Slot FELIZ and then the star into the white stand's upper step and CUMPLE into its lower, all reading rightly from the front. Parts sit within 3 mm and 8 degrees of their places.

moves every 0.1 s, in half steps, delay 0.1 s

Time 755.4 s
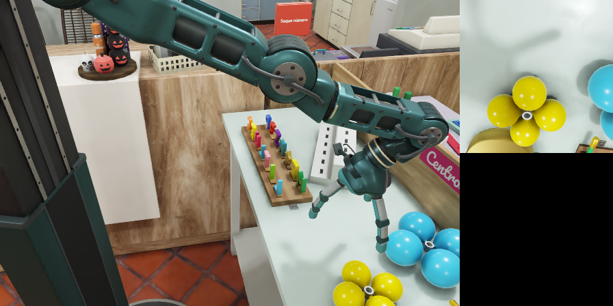C534 R563634385500600500599500485148t500416653i573542653m427542653e519551385

hold
R500500490500502500500t500506500i495497500m505497500
R500500476500506500500t500512500i490494500m510494500
R510498465503504495500t500511500i490494500m510494500
R526494459507498486500t500509500i491495500m509495500
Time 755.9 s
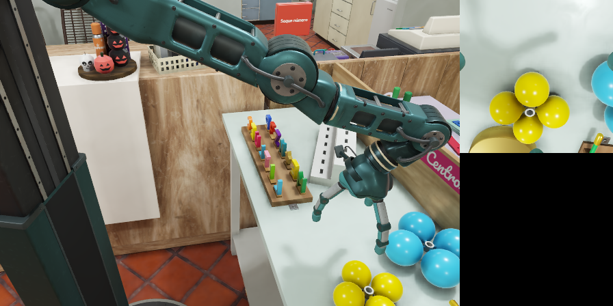C534 R563634381501600501599499483130t500426653i564537653m436537653e519550382

R540490467510490478500t500506500i491495500m509495500
R550488481510484475500t500505500i491495500m509495500
R552486492509478472500t500505500i491495500m509495500
R551482497508476471500t500507500i491495500m509495500
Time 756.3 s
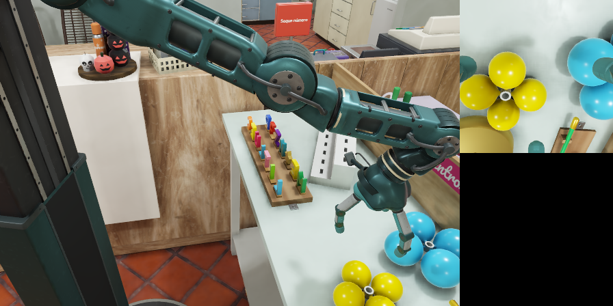C534 R572631376516598509598485491112t500433653i555532653m445532653e518551378

R546482498507476473500t500508500i491495500m509495500
R547478496507476473500t500508500i490494500m510494500
R543478498504474473500t500508500i490494500m510494500
R538478497503474475500t500508500i490494500m510494500
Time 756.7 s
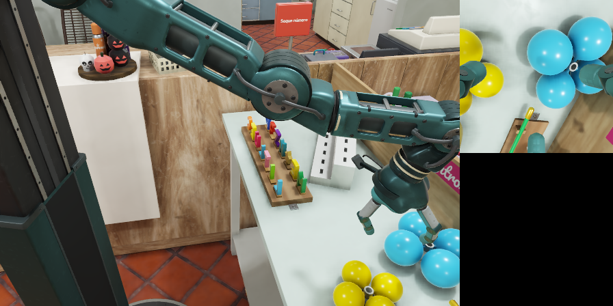C534 R583627376533593518594465508089t500442653i544525653m456525653e517554377

R534478500503472475500t500508500i490494500m510494500
R533476501501472474500t500508500i489494500m511494500
R529478501498472474500t500511500i489494500m511494500
R524478500497472476500t500512500i489493500m511493500
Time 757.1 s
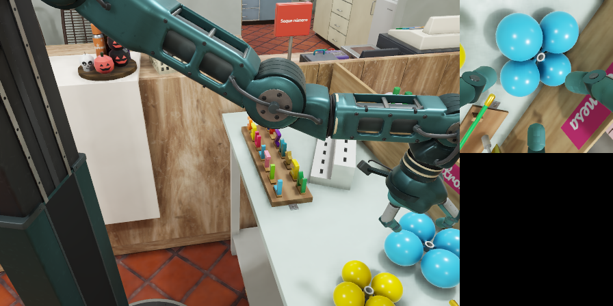C534 R591621377546584529580447528060t500454653i530517653m470517653e514558376

R520478499496472478500t500513500i490494500m510494500
R517482500496470478500t500513499i494497499m506497499
R513484502495470479500t500513499i496498499m504498499
R509486501494470481500t500504499i494496498m506496498
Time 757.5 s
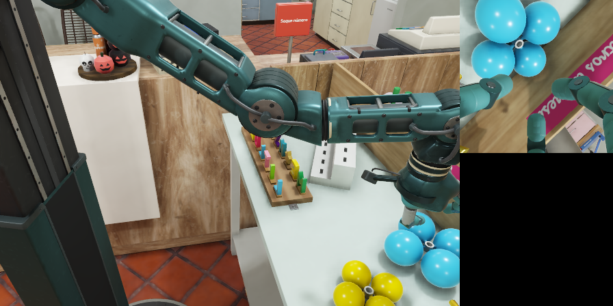C534 R595617377551577537562436546036t500470652i521512652m479512652e512562375

R504488501492470480500t500512495i482489491m518489491
R500490500491470482500t500503500i500500501m500500501
R495494504490470483500t500506499i495497498m505497498
R493496503490470483500t500512496i490494494m510494494
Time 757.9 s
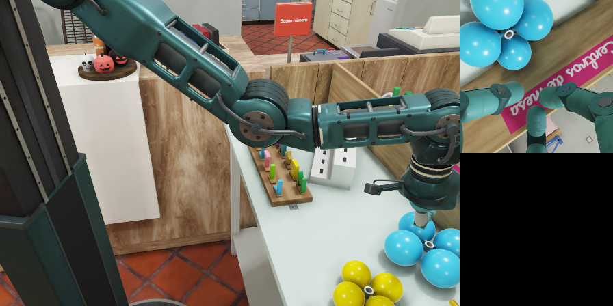C534 R596615377552573543544433560018t500478650i513507650m487507650e509566375

R489500502487470484500t500499502i506504502m494504502
R484502501486470485500
R480506501486468485500t500492504
R477510501485468487500
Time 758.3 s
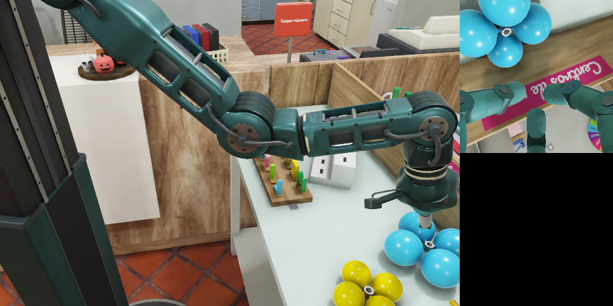C534 R592615378550572549517436575026t500477652i518510652m482510652e503573375

R473514501484470489500
R470518501482470490500
R466520500482470490500
R463522501481470492500
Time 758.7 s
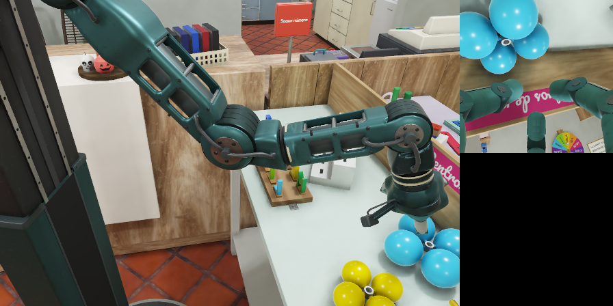C534 R587618378545574551497445583029t500477653i520511652m480511652e498578376

R458526500481470492500
R457528499480470494500
R452528499479470495500
R450528499479470495500
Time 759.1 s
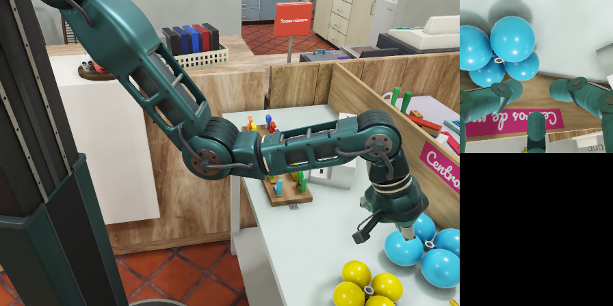C534 R576624378536580548472460587029t500477653i520511652m480511652e487586378

R446530497479472495500
R443532494478472497500
R440532495477472498500
R439530494477472498500
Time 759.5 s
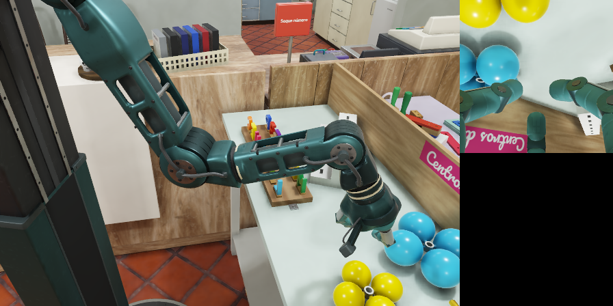C534 R564631376529587541452476585029t500477653i520511652m480511652e476592381

R437530493477472498500
R435528492476472500500
R434526490474472502500
R432524489474474502500
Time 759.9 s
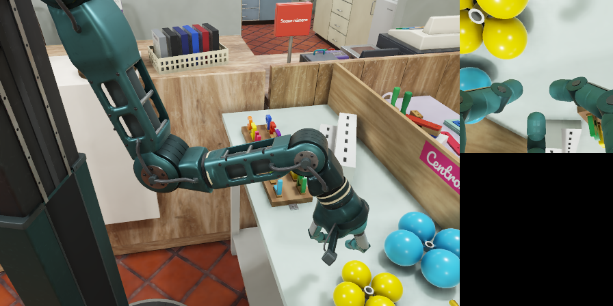C534 R551637375522592531437489577029t500477653i520511652m480511652e466596383

R430522488474474502500
R429518487474474502500
R431514486474474502500
R434510486475476505500
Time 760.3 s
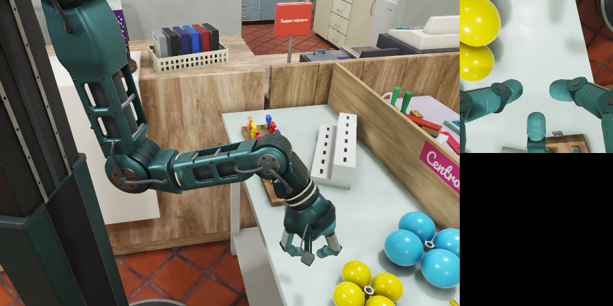C534 R536641371517597517423502564029t500477653i520511652m480511652e451599386

R445506488479480505500
R462504491486486503500
R479502495492492502500
hold
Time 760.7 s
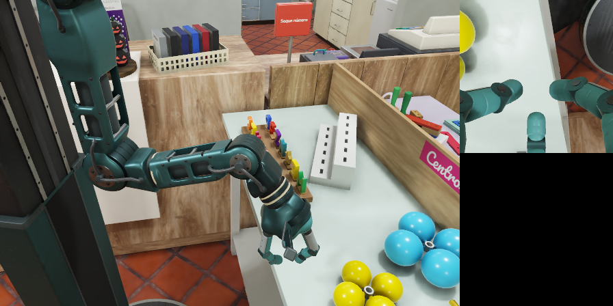C534 R525642369513599505415509552029t500477653i520511652m480511652e439599388

hold
hold
hold
hold
B500500503
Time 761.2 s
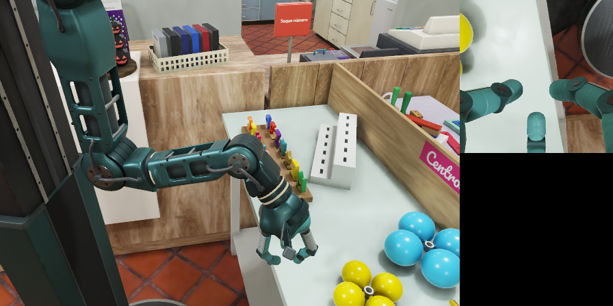C534 R525642369513599504415509552029t500477653i520511652m480511652e439599388

B500500508
B500500514
B500500519
R500500500 B500500524
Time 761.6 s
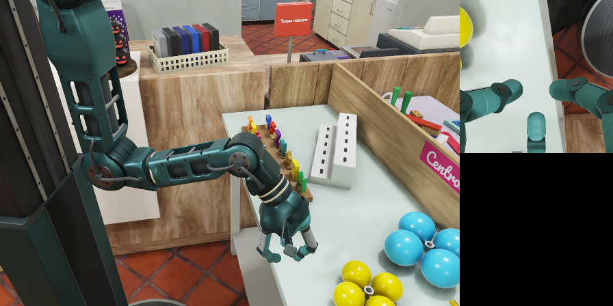C534 R526642371513599505414509550029t500477653i520511652m480511652e439599389

B500500529
B500500534
B500500538
B500500543
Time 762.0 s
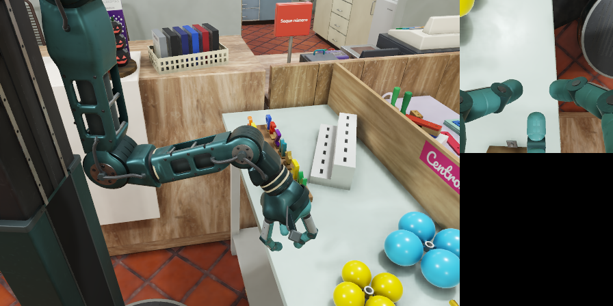C534 R527642379512599506410509543029t500477653i520511652m480511652e439599390

R499500502 B500500547
B500500552
B500500556
B500500560
